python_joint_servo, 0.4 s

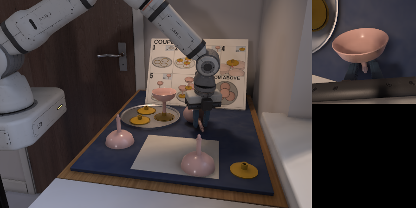R joints -4 53 82 14 47 71, 679 79 34, -4 17 -98, 97 23 0, 24. Torso joints 553. Camera 582 -761 422, -6 93 -35, 100 6 -2
arm.servo_j([-0.064, 0.932, 1.434, 0.242, 0.825, 1.235])
arm.gripper.move(0.024)
torso.move(0.553)

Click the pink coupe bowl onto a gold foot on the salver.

arm.servo_j([-0.122, 0.917, 1.458, 0.022, 0.769, 1.449])
arm.gripper.move(0.008)
